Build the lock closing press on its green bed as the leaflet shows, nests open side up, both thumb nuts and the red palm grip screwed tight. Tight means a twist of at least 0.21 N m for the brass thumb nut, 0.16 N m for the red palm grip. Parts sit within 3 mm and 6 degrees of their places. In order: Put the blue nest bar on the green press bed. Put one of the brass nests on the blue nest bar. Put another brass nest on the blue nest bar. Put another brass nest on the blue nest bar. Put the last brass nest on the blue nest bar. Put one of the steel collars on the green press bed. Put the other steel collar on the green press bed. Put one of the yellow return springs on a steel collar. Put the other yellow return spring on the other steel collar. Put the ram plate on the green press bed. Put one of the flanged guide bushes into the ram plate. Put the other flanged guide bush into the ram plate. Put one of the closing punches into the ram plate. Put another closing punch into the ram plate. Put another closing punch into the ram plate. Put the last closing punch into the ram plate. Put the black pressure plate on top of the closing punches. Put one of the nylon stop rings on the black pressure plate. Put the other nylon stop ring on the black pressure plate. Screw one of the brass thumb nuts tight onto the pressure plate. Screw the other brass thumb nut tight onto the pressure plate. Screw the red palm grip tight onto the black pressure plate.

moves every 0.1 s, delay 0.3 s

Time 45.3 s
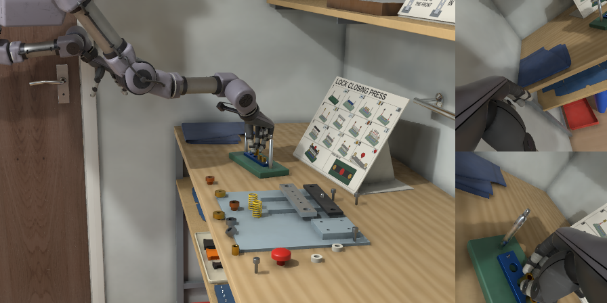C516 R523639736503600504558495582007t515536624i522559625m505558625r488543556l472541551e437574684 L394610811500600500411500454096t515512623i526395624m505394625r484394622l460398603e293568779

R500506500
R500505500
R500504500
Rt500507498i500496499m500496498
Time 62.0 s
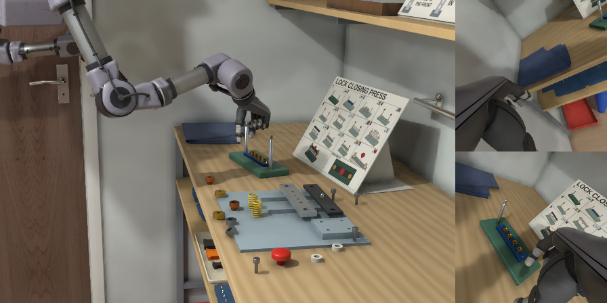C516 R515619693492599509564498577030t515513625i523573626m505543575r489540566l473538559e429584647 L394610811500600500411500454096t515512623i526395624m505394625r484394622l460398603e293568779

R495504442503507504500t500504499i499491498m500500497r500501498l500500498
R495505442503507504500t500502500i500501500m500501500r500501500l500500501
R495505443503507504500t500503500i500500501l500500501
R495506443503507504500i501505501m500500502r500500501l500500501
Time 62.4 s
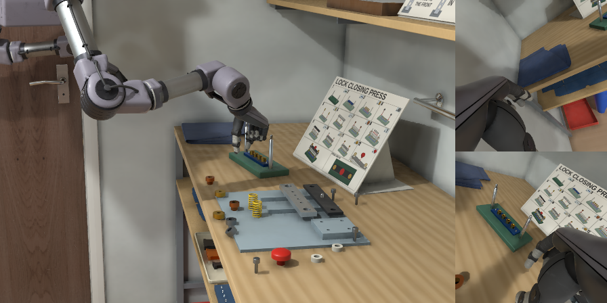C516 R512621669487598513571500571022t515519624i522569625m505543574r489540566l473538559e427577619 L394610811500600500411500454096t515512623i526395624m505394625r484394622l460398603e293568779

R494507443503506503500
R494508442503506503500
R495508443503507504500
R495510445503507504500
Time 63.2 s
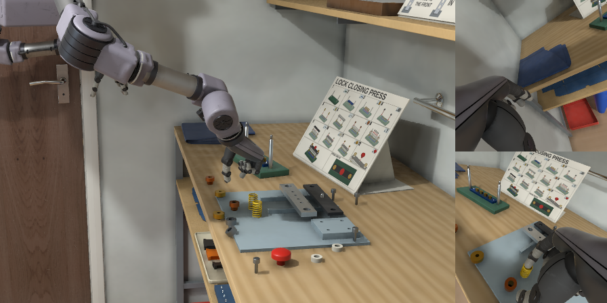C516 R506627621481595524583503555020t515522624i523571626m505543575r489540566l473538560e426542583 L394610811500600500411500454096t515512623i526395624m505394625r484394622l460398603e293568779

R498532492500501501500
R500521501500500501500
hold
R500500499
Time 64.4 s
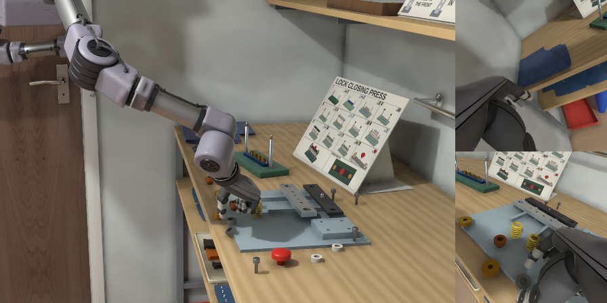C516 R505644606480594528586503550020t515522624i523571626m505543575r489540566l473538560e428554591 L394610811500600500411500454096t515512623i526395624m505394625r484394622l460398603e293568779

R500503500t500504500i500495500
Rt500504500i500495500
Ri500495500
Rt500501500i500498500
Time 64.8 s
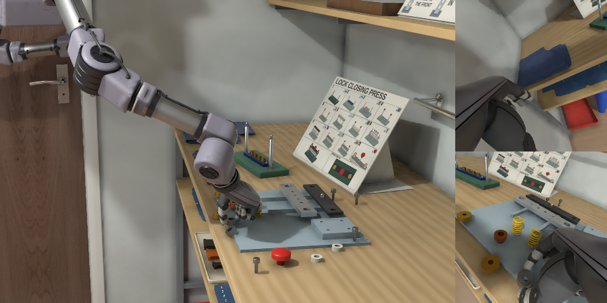C516 R504647606480594528586503550014t515526624i522567626m505543575r489540566l473538560e429557595 L394610811500600500411500454096t515512623i526395624m505394625r484394622l460398603e293568779

Rt501505499i500494498m500500498r500500499l500500499
Rt501510497i499490496m500500497r500500497l500500497
Rt501511497i499489496m500500497
Rt501512497i499489497m500500497r500500497
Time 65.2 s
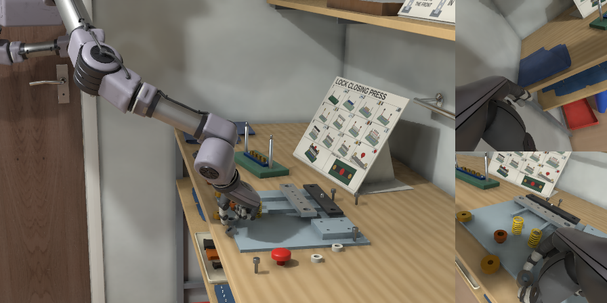C516 R505648606480594528586503550012t515527625i522564626m505543575r489540566l473538559e429557595 L394610811500600500411500454096t515512623i526395624m505394625r484394622l460398603e293568779

R501498500i499489497m500500497r500500497l500500498
R501488502m500500497l500500498
R503477508t503511497m500500497r500500497l500500498
R506471523500501500500m500500497r500501497l500500498
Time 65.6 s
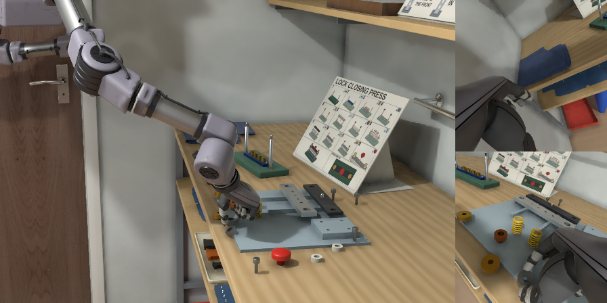C516 R504648606480594528586503550010t514528624i522563625m505544571r489541562l473538557e429557595 L394610811500600500411500454096t515512623i526395624m505394625r484394622l460398603e293568779

R510472539
R512476548500501500500m500500497r500501497l500501498
R514479551500502500500
R513481551
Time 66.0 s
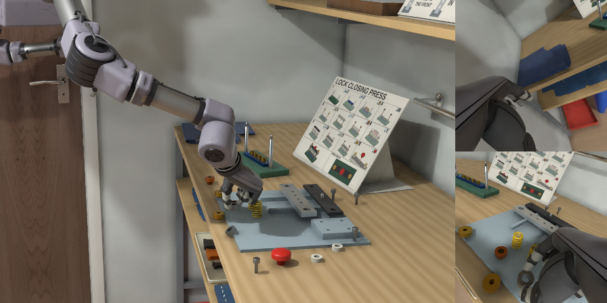C516 R507638612480594528587504550010t514529624i522563626m505544567r488541559l473538554e427552589 L394610811500600500411500454096t515512623i526395624m505394625r484394622l460398603e293568779

R514482551501502499500m500501498r500501499l500501499
R514484551500502499500
R514485552500502500500
R513486552500502500500t504511497l500501499
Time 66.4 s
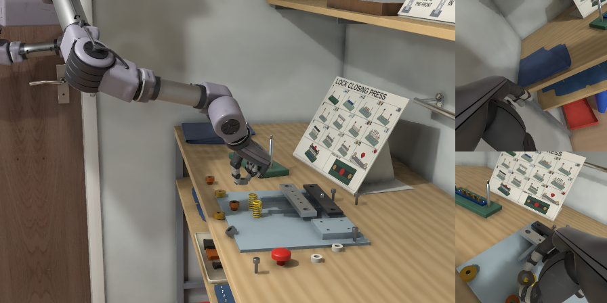C516 R512629634481594528588504548010t514529624i522563626m505544565r488542556l473539552e426555591 L394610811500600500411500454096t515512623i526395624m505394625r484394622l460398603e293569779

R514486552500502500500
R514486553500502500500
R514487552500502500500
R514489553500502500500
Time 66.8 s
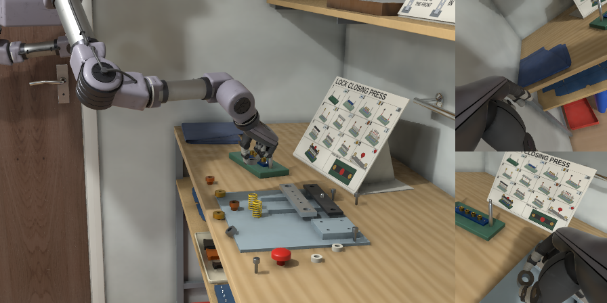C516 R518623653482594529589503545010t514529624i522563626m505545563r488543556l472539552e428567604 L394610811500600500411500454096t515512623i526395624m505394625r484394622l460398603e293569779

R513490552500502500500
R514490554
R514492554500502499500
R514495553
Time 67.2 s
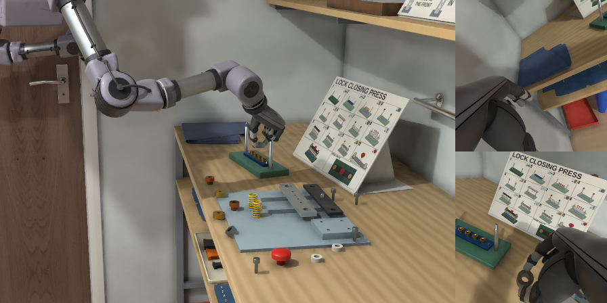C516 R524618675482594530590504543010t515528624i522563626m505545563r488543556l472540551e433577626 L394610811500600500411500454096t515512623i526395624m505394625r484394622l460398603e293569779

R513498552500502500500
R511504542
R508508529
R504507515
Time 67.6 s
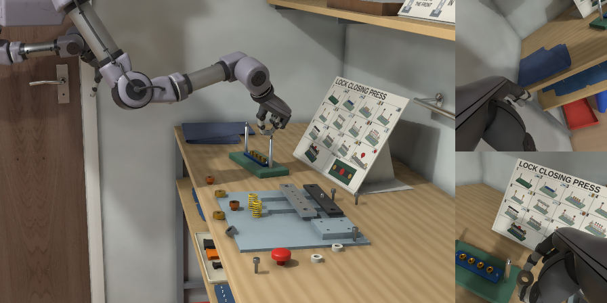C516 R531615698483594531591503540010t515528624i522563626m505545563r488543556l472540551e439579651 L393610811500600500411500454096t515512623i526395624m505394625r484394622l460398603e293569779

R501503505500501499500
hold
hold
R500501499501500499500
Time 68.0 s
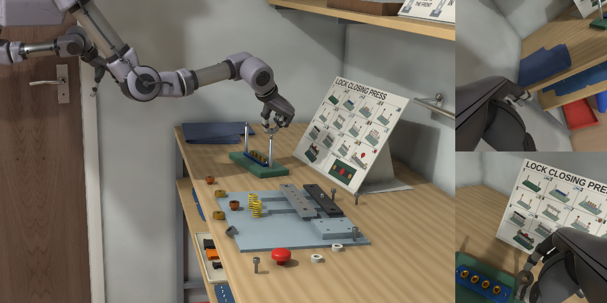C516 R535617712483594531592503539010t515528624i522563626m505545563r488543556l472540551e443576664 L394610811500600500411500454096t515512623i526395624m505394625r484394622l460398603e293569779

R500503499503500499500
R499506499
R500509499t502511498i499488496
R500511500
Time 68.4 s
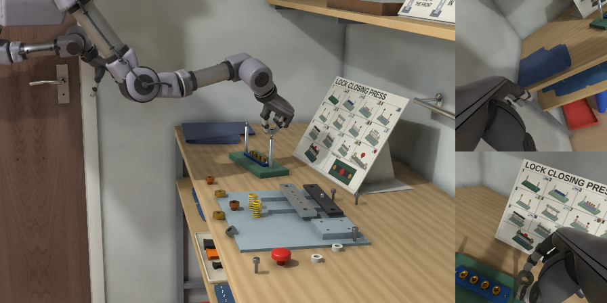C516 R535617712485594532592502539010t515528624i522563626m505545563r488543556l472540551e442577664 L394610811500600500411500454096t515512623i526395624m505394625r484394622l460398603e293568779

R500514501
R500521500
R500528500
R500532500
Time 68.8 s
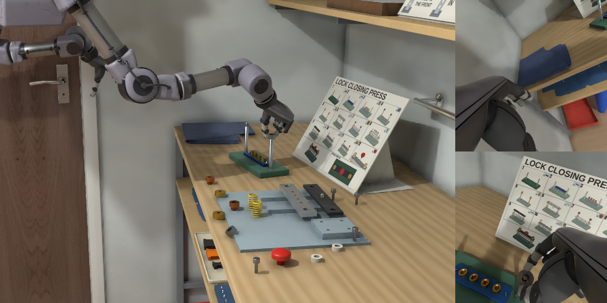C516 R534621711485593533592501539011t515528624i522563626m505545563r488543556l472540551e441577663 L394610811500600500411500454096t515512623i526395624m505394625r484394622l460398603e293568779

R500532500
R500532500
R500530500
R500521500
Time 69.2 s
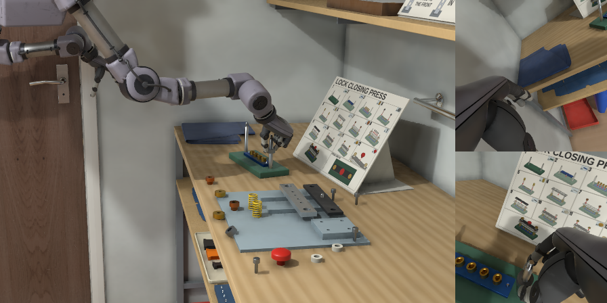C516 R534633711485593533592501539011t515528624i522563626m505545563r488543556l472540551e442577665 L394610811500600500411500454096t515512623i526395624m505394625r484394622l460398603e293568779

R499510500t501509498i499491498
R500503500t501503499i500497499
R500501500t500499500i500501500
hold
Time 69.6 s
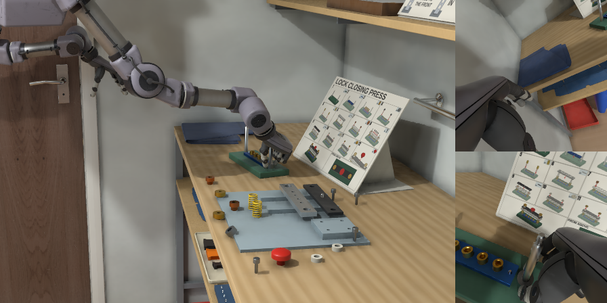C516 R534644711485593533592501539011t515528624i522563626m505545563r488543556l472540551e445575667 L394610811500600500411500454096t515512623i526395624m505394625r484394622l460398603e293569779

R499501500t500499500
Rt500498500i500501500
Rt500496500i500503500
Rt500494500i501505499m500499503r500499503l500499502
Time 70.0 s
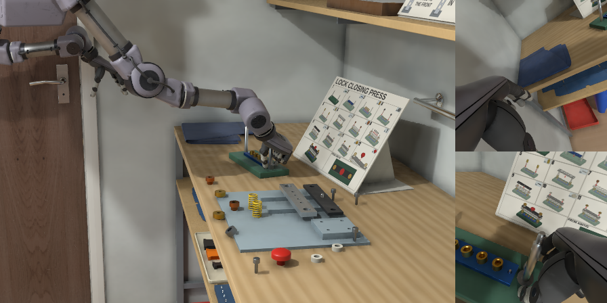C516 R535644711485593533592501539012t515527624i522565626m505545563r488543556l472540551e445574667 L394610811500600500411500454096t515512623i526395624m505394625r484394622l460398603e293568779

Rm500500506r500498506l501498505
Rt499495500i500502500m500500506r500497507l501498506
Rm500500506r500499506l500499505
Rm500499505r500500504l500500504
Rt499498501m500499504r500500503
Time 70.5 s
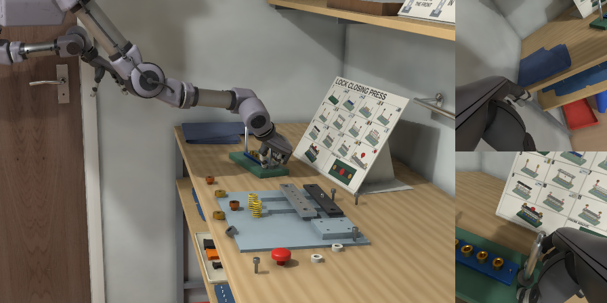C516 R534644711485593533592501539018t516523624i522569625m505544566r488542558l473539553e445574667 L394610811500600500411500454096t515512623i526395624m505394625r484394622l460398603e293568779

hold
hold
R499486500t499497500i500501500m500500501
R499470500
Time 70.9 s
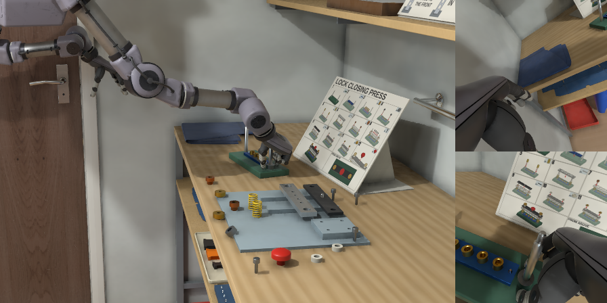C516 R534644711485593533592501539020t515522624i522570626m505543573r489540565l473538559e445574667 L394610811500600500411500454096t515512623i526395624m505394625r484394622l460398603e293568779

R501455499t500501500
R501449499
R499449494499498500500t501503500
R497454485498495499500
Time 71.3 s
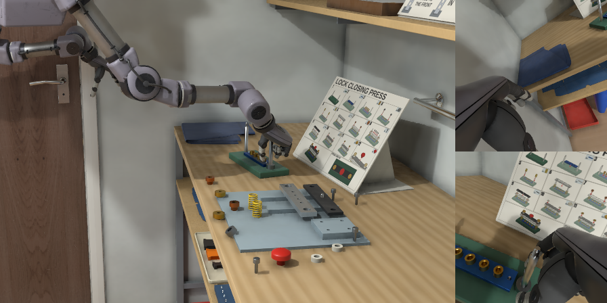C516 R534636711485593533592501539023t514519625i523570626m505543574r489540566l473538559e442576666 L393610811500600500411500454096t515512623i526395624m505394625r484394622l460398603e293568779

R493469469496491497500
R489484455493487496500
R487495448493485495500
R487499446493484494500
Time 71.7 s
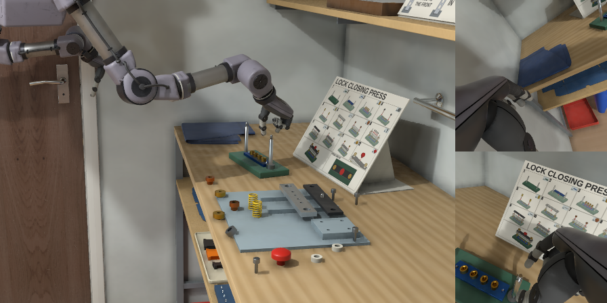C516 R533615707486594530590500543020t515522625i523571626m505543574r489540566l473538559e441578661 L394610812500600500411500454096t515512623i526395624m505394625r484394622l460398603e293568779

R487503446493484493500
R486505446494484493500
R486506448495485493500
R486506447495485493500
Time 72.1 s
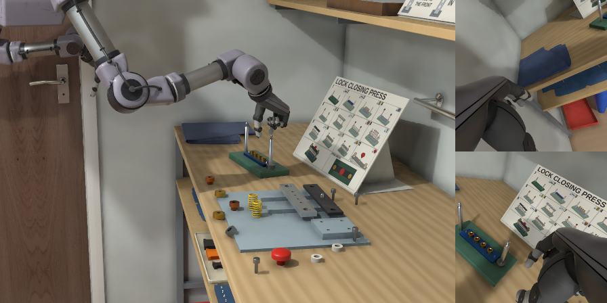C516 R527614685489598517579498561020t515522625i523571626m505543574r489540566l473538559e438579641 L394610811500600500411500454096t515512623i526395624m505394625r484394622l460398603e293568779

R486507447495485493500
R486509447495485492500
R487510448496486492500
R486511448497486492500
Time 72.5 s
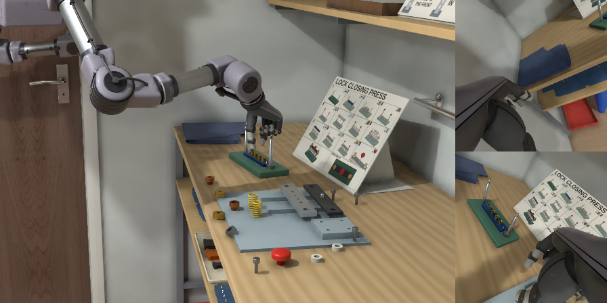C516 R521616662498600506563497578020t515522625i523571626m505543574r489540566l473538559e433573616 L394610811500600500411500454096t515512623i526395624m505394625r484394622l460398603e293568779

R486511447498485491500
R486512447498485491500
R486513448498485491500
R486515447499485491500
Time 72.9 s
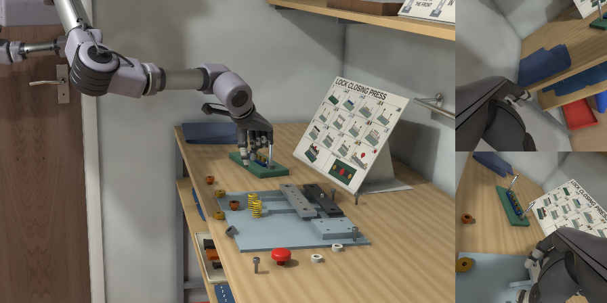C516 R515621640510600501544495590020t515522625i523571626m505543574r489540566l473538559e428557594 L394610811500600500411500454096t515512623i526395624m505394625r484394622l460398603e293568779

R486516447499485491500
R487517450500486492500
R487520450500486492500
R488522454501486492500
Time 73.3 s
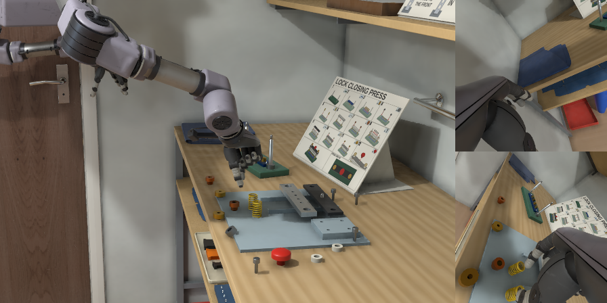C516 R510627617523597501523493597020t515522625i523571626m505543574r489540566l473538559e428539582 L394610811500600500411500454096t515512623i526395624m505394625r484394622l460398603e293568779

R490524464501489493500
R493523478501493496500
R496515490
R499506498
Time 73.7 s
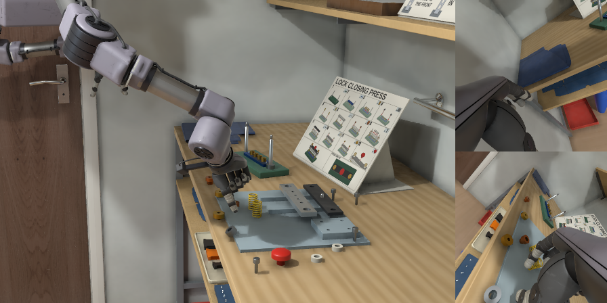C516 R505635596535594507503491600020t515522625i523571626m505543574r489540566l473538559e428541583 L394610811500600500411500454096t515512623i526395624m505394625r484394622l460398603e293568779

R500501499499500500500
hold
hold
R501505500
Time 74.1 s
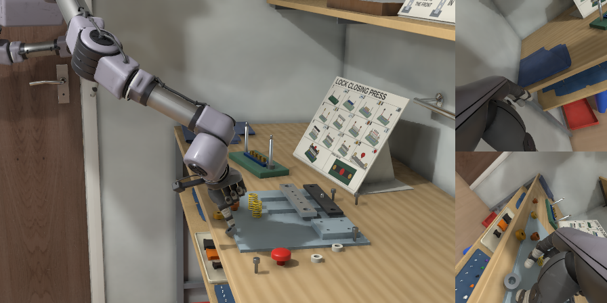C516 R503640592536593509498491600020t515522625i523571626m505543574r489540566l473538559e430549589 L394610811500600500411500454096t515512623i526395624m505394625r484394622l460398603e293568779

R500510500499499500500
R500513501
R500513501t500502500i500498500
R500511501t500505500i500495500
